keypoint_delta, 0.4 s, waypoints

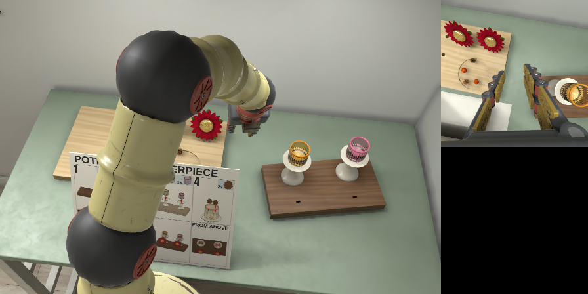R 74 910 727, -5 91 40, 99 0 11, 38. Base. Camera 1135, 2 81 59, 100 -2 0

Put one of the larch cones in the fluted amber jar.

R387564527481499481475500507 B500500500
